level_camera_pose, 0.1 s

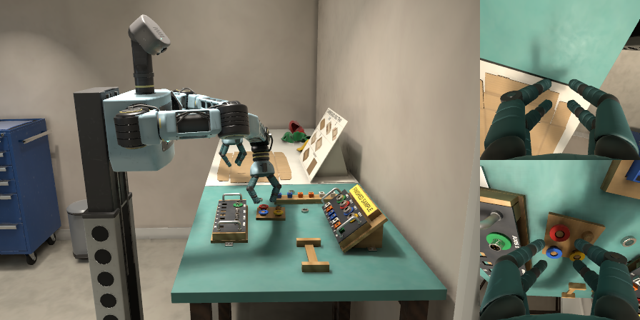R 73 506 1350, 6 94 -34, 99 0 17, 42, tips 19 -29 131, 19 29 131, -19 29 131, -19 -29 131. L -41 450 1646, 0 100 0, -96 0 -28, 24, tips 19 20 131, 19 -20 131, -19 -20 131, -19 19 131. Base. Camera 561, -1 26 97, 100 3 0
R518626587506594466599500517042t500500500i500500500m500500500r500500500 L490613662500600500404500472024t500500500i500500500m500500500r500500500 B500500500

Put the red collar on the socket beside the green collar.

R518627587506594466599500517042m500499500r500501500 L490613662500600500404500472025
